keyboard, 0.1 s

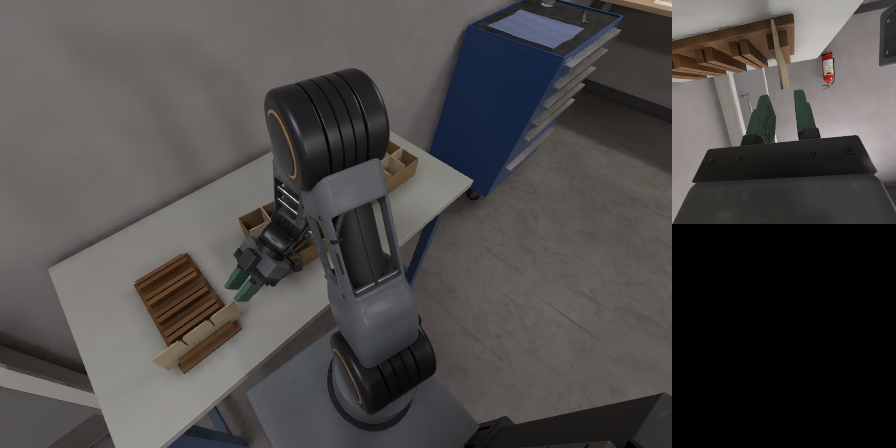R -200 586 282, -62 54 -57, 68 1 -73, 26. Base. Camera 698, 0 79 61, 100 0 0

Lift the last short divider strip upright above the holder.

> a1 f3 s1
